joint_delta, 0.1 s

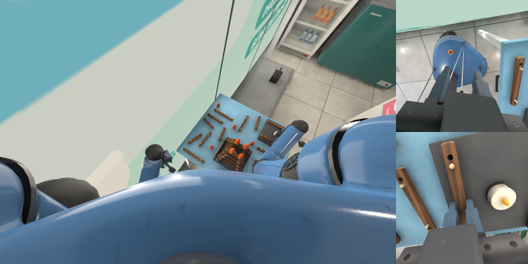R joints 53 11 84 0 -95 -102, 334 -552 35, 0 0 -100, 76 -65 0, 17. L joints -17 -26 128 0 -102 47, 265 161 84, 0 0 -100, 50 -86 0, 42. Torso joints 756. Base. Camera 90 -6 860, 41 -5 -91, -11 -99 0

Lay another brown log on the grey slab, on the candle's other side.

R500500491499509501483 B500500500
